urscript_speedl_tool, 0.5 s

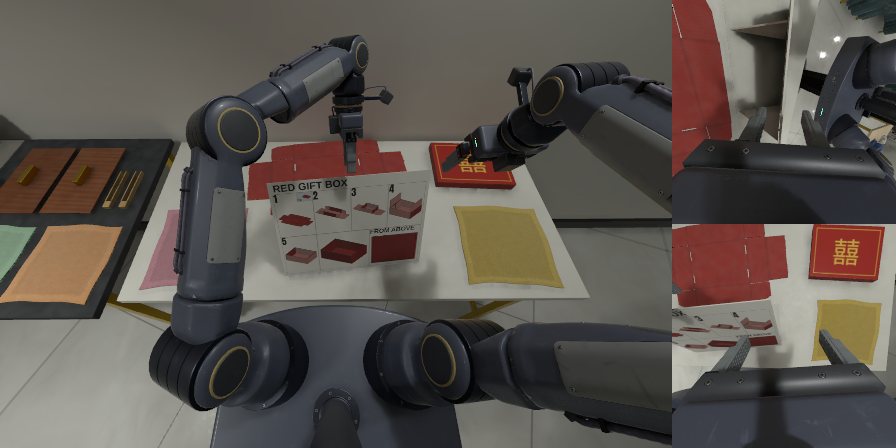R 281 402 375, -4 93 37, 99 0 10, 100. L 33 482 449, 5 87 -49, 9 -50 -86, 50. Base. Head 0 60. Camera 775, 0 87 50, 100 0 0

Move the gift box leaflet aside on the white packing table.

speedl(in_tool([0.000, -0.001, -0.001, 0.00, 0.00, 0.00]), a=5) # right
rq_move(23) # right
speedl(in_tool([0.001, 0.000, 0.072, 0.00, 0.00, 0.00]), a=5) # left
rq_move(138) # left
set_base([0.000, 0.000, 0.000])
set_head([0.00, 0.00])
